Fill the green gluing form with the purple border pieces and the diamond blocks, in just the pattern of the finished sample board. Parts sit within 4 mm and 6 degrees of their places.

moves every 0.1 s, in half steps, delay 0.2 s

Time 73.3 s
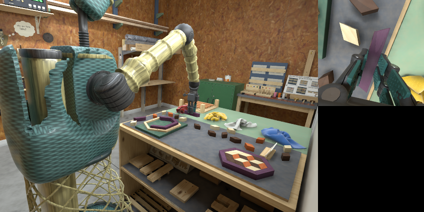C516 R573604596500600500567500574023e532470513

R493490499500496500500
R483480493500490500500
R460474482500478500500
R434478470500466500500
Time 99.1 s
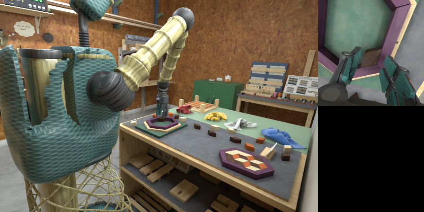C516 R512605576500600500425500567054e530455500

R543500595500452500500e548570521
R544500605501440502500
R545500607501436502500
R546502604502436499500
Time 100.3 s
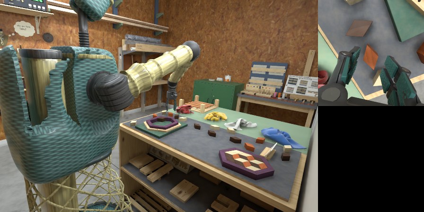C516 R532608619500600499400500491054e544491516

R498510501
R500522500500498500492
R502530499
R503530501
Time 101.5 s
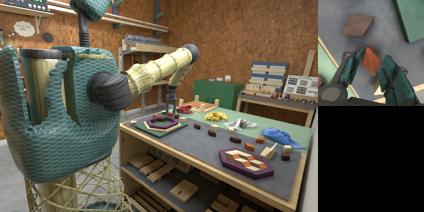C516 R532615620500600500400500490035e544495518

R499496498
R499478498500500500493
R500458500500500500504e503480488
R500446500e504476485
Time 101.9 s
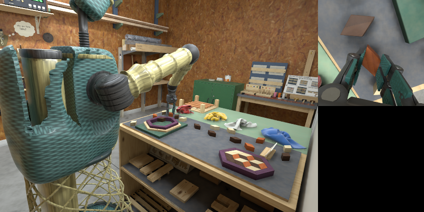C516 R532612620500600500400500490034e544494517

R500446500e500474487
R500464500
hold
hold
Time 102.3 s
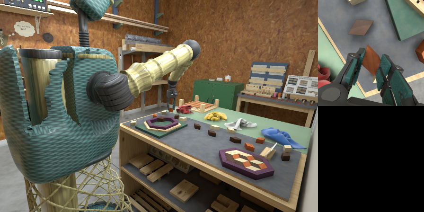C516 R532603620500600500400500490034e544489515

hold
R499490494
R498478481500498500500
R494474452500494500500
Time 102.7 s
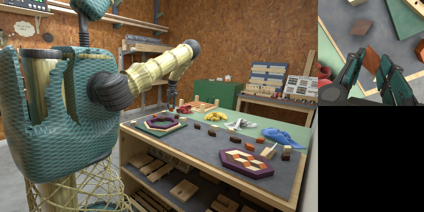C516 R532603619500600500400500490034e544489514

R489480421500492500500
R486488398500488500500e531450427
R484494383498484501500e536454418
R484498375498484501500e533456417
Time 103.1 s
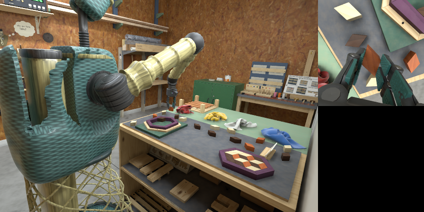C516 R530599604501600501401501484034e548479503

R485500376498484501500e529460417
R487504386498486501500e524468426
R489508403498490501500e518478440
R491514435
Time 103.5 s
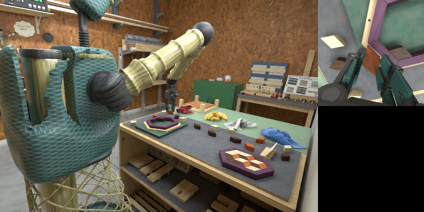C516 R526599575500600501404501472034e554470485

R495516467498498501500
R498510487
R500504496
hold
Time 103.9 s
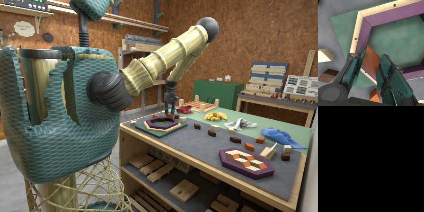C516 R525602569500600500404500470034e556468480

hold
R498504501500498500500
R496508502
R496516502
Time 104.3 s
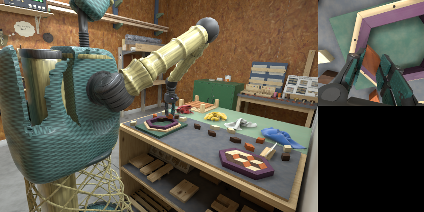C516 R525602569500600500405500470034e556468480

R496520502
R498524501
R499522503
R502516508
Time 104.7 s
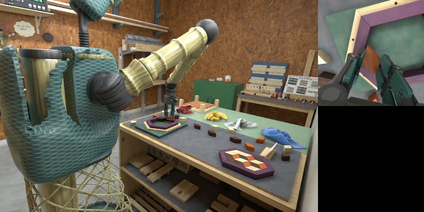C516 R525606569500600500405500470034e556470483

R505510511
Re506510504
R502502504
R499500503
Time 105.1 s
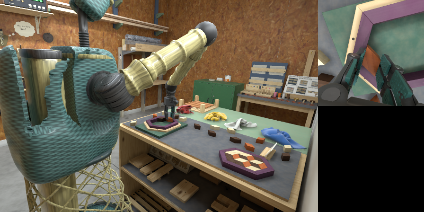C516 R525609570500600500405500470034e556472485

R498500501
hold
R498500501500500500516
hold
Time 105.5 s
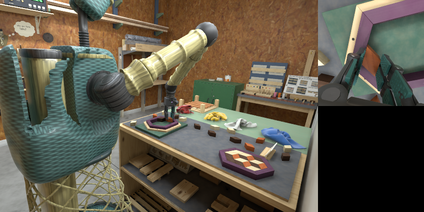C516 R525609570500600500405500470034e556472485

hold
hold
R502498499
R502488499
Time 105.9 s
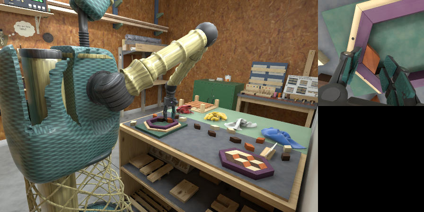C516 R525609570500600500405500470050e556472485

R500480500
R498484501
R498494501
hold
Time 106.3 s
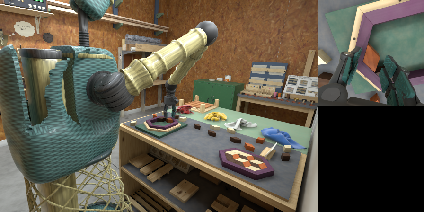C516 R525606570500600500405500470050e556471484

hold
R510494497500498500504
R526488494
R558490487500496500500e526510461
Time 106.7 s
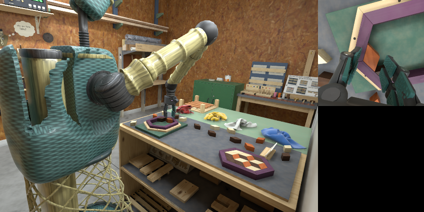C516 R526606570500600500405500469050e556471483

R587494482500492500500e538522446
R610498480500490500500e544528439
R625498478500486500500e545532436
R628498476500484500500e543534437
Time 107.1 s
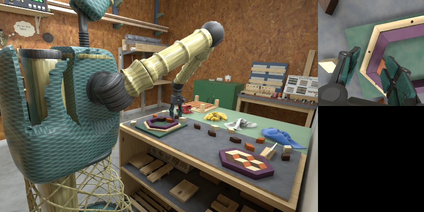C516 R547604566500600500407500463054e564474473

R628500476500484500500e538534440
R630500475500484500500e534536446
R629500473499484498500e530536452
R628498476499484498500e527536458
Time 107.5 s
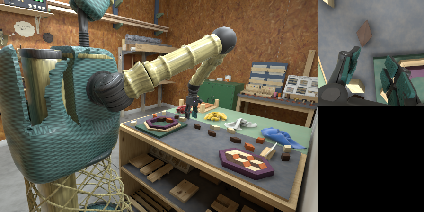C516 R572604561499600500412499453054e572482459

R625500478500486500500e522536467
R617504479502488499500e518534473
R598510482501490497500e515532484
R565514488e511526495
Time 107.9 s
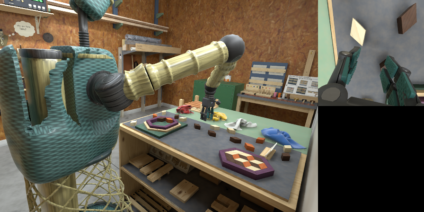C516 R599605555499600500417499444054e578491451

R535516494499498498500
R513510498
hold
hold
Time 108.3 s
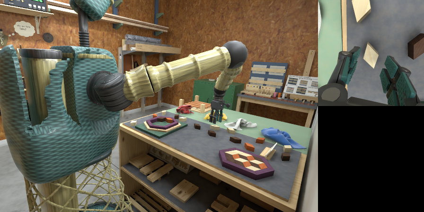C516 R609608553499600500419499442054e579495451

hold
hold
R497500504
R495498504
R497498504
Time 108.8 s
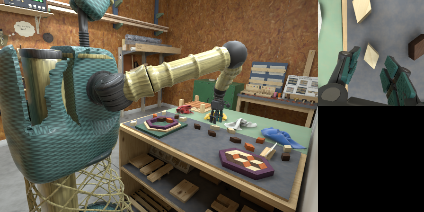C516 R609608553500600500419500442054e579495451

hold
hold
R499512498
R499522498500500500492
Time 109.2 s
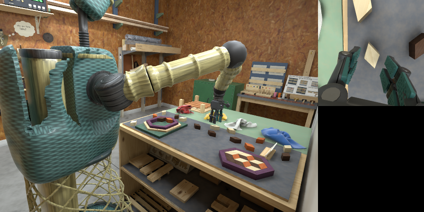C516 R609608554500600500419500442054e579495451

R501530497
R501530497
R501524497
R500512500
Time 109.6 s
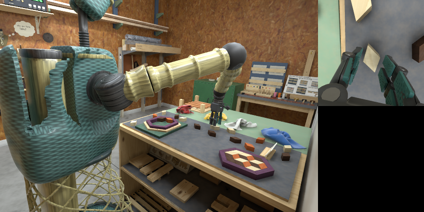C516 R609614553500600500419500442046e580497453

R498504501
hold
hold
R500498500500500500482
hold
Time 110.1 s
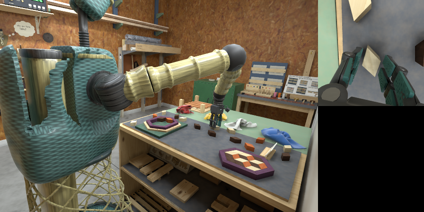C516 R609615553500600500419500442046e580498453

hold
R498500501
hold
R498500501500498500493
R498490501500498500504
R498470501500500500500
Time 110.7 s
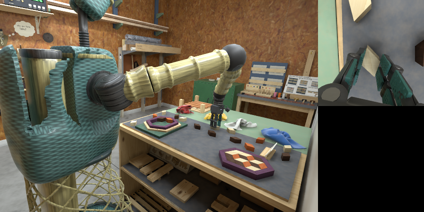C516 R609615553500600500419500442034e580498453

R500450500e497482484
R497440499
R499456498
R500478500
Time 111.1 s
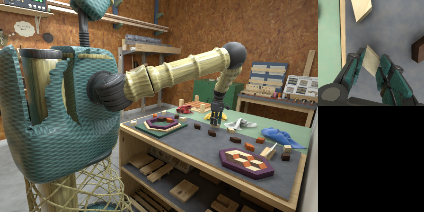C516 R609608553500600500419500441034e579494450

hold
hold
hold
hold
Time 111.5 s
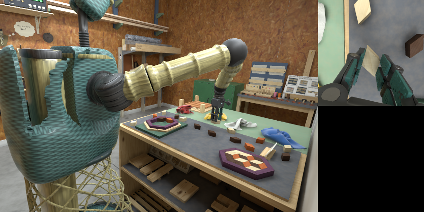C516 R609604553500600500419500441034e579493450

R494490501500504500500
R483480502500508500500
R458476500500516500500
R431478500500524500500e487464495
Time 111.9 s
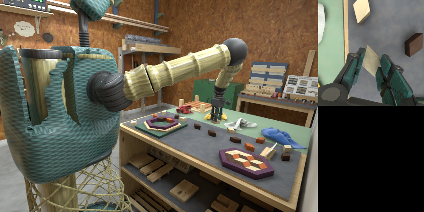C516 R606601553500600500416500445034e578491449

R408486502499538498500e483458502
R395492504499548498500
R388498503498554501500
R388498503501560502500
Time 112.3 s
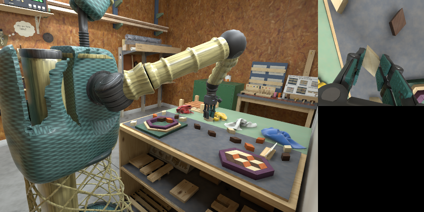C516 R589599554501600500405501468034e574482450

R390500502500562500500e464448531
R392498501500562500500e460450537
R393500503498562501500e455448544
R391498504500562500500e448444549
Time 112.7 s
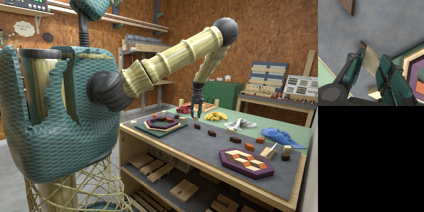C516 R565599554501600500401501513034e566470457

R388500503500558500500
R388502503501552502500
R402506503501542502500
R419508502500532500500
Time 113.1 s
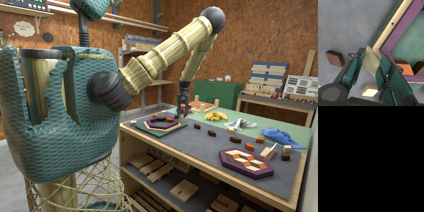C516 R539599555500600500418500557034e553457469

R445512500498520501500e470486534
R468512502501510502500
R487510502501504502500
hold
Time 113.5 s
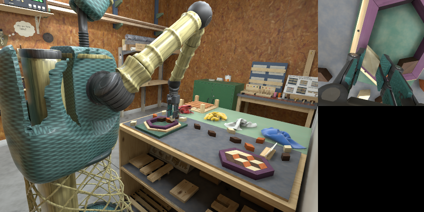C516 R528601555500600500426500567034e545453478

hold
hold
hold
hold
R501500497
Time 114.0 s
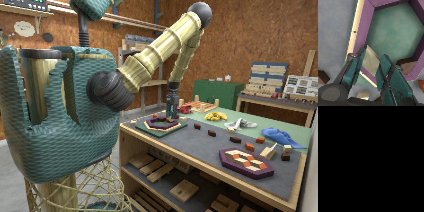C516 R528602555500600500426500567034e545453478

hold
R502498499
hold
hold
hold
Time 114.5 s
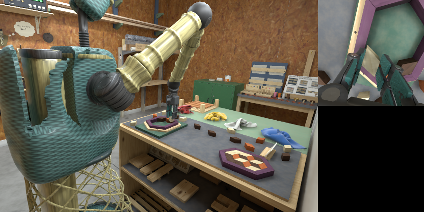C516 R529602555500600500426500567034e545453478

R499512498
R499524498500502500500
R500530500
R501526502
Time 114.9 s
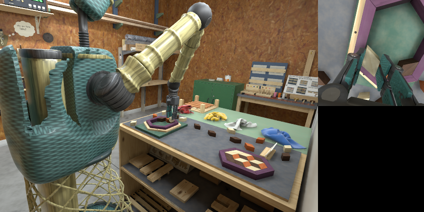C516 R528605555500600500426500568034e545454480

R507518501
R513510500
R509504500
hold
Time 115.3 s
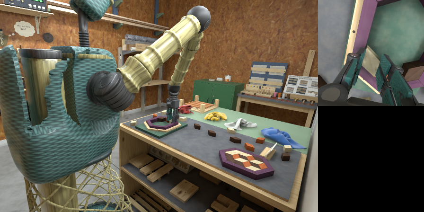C516 R530609555499600500426500568034e546456482

R500502500
R498502501
hold
R498498501500500500516
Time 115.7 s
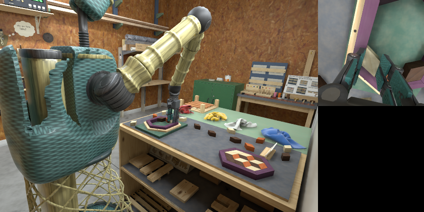C516 R530609555500600500426500568034e546457482

hold
hold
hold
hold
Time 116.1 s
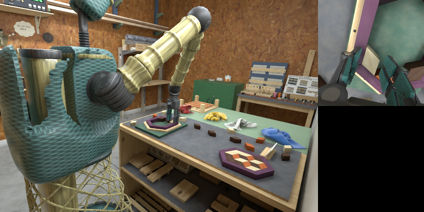C516 R530609555500600500426500568050e546456482

R500490500e503498492
R500480500e504494485
R500484500e502494490
Re501498497
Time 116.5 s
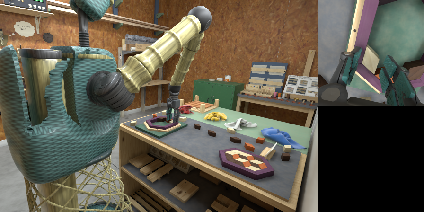C516 R530607555500600500426500568050e546456481

hold
hold
R507494497500502500504
R520488490500508500500
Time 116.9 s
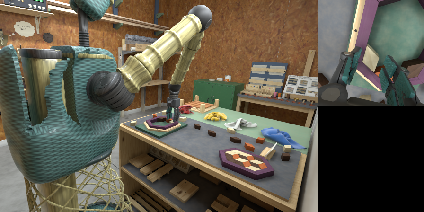C516 R530606555500600500426500568050e546455480

R546488480500518500500e513494467
R569492469500530500500e519498457
R586496463500544500500e519498456
R597498458499556498500e516496455
